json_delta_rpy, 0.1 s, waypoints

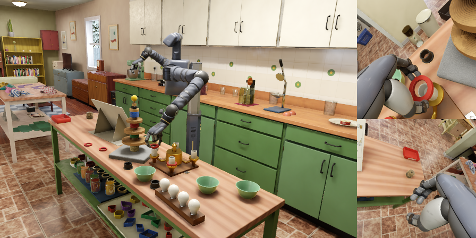R 429 -210 443, 0 0 -100, 98 21 0, 25, tips 15 27 125, 24 66 125, 6 67 125, -10 41 66, -22 39 59. L 91 723 125, 0 0 -100, -80 -60 0, 48, tips 15 -15 124, 24 -78 125, 6 -78 125, -10 -42 56, -22 -42 51. Base. Camera -164 2148 663, 8 -96 -26, -100 -9 3

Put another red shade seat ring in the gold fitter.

{"right": {"position": {"x": -0.3, "y": 0.6, "z": 0.2}, "rotation": {"roll": 0.0, "pitch": 0.0, "yaw": -0.1}, "grip": 0.25, "thumb": {"thumb_x": 0.2, "thumb_y": 0.2, "thumb_z": 0.0}, "index": {"index_x": 0.0, "index_y": 0.1, "index_z": 0.0}, "middle": {"middle_x": 0.0, "middle_y": 0.1, "middle_z": 0.0}, "ring": {"ring_x": 0.0, "ring_y": -0.1, "ring_z": -0.2}, "little": {"little_x": 0.7, "little_y": 0.2, "little_z": -0.9}}, "left": {"position": {"x": -1.9, "y": -0.4, "z": -8.0}, "grip": 0.36, "thumb": {"thumb_x": 1.0, "thumb_y": -17.6, "thumb_z": -2.9}, "index": {"index_x": -1.1, "index_y": 9.5, "index_z": -1.8}, "middle": {"middle_x": 0.0, "middle_y": 8.4, "middle_z": -1.8}, "ring": {"ring_x": -0.2, "ring_y": -0.2, "ring_z": -0.1}, "little": {"little_x": 0.4, "little_y": 0.0, "little_z": -0.1}}, "base": {"forward": 0.0, "left": 0.0, "turn_left": 0.1}}
